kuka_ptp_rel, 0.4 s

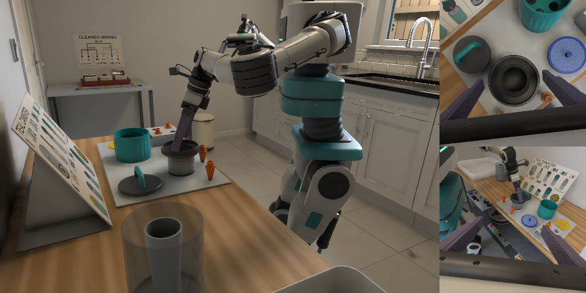R joints -14 58 44 124 -53 91 -43, 314 -262 336, 19 85 -48, 97 -24 -4, 128. L joints 69 52 -80 121 -123 84 70, 459 201 116, 33 0 -94, 1 -100 0, 128. Torso joints 387. Camera 261 1101 429, 8 -94 -34, -100 -9 1

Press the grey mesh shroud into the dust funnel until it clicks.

L: PTP_REL {A1 -0.85, A2 -0.42, A3 -0.50, A4 -1.14, A5 -1.04, A6 -1.03, A7 -0.33}
L: GRIP(87.9)
